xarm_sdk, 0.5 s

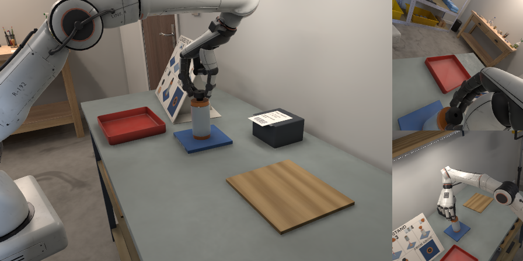R 663 -27 989, 1 1 -100, -28 96 0, 33, tips 22 39 177, 34 93 178, 9 93 178, -14 57 94, -31 55 84. Base. Camera 88 -764 1271, 55 73 -41, 78 -62 -6
arm.set_servo_cartesian([663.3, -26.6, 989.1, 179.7, 0.4, -163.9])
arm.set_gripper_position(208)
arm.move_thumb(21.5, 38.5, 176.7)
arm.move_index(34.0, 93.0, 178.2)
arm.move_middle(9.2, 93.3, 178.1)
arm.move_ring(-13.7, 57.2, 94.0)
arm.move_little(-30.6, 55.4, 84.1)
base.move(0.0, 0.0, 0.0)

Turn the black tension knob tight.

arm.set_servo_cartesian([662.5, -27.4, 987.9, 179.7, 0.1, -193.0])
arm.set_gripper_position(94)
arm.move_thumb(24.0, 65.1, 168.9)
arm.move_index(31.5, 80.6, 174.5)
arm.move_middle(8.6, 82.3, 174.0)
arm.move_ring(-13.6, 57.2, 86.3)
arm.move_little(-29.1, 56.6, 78.2)
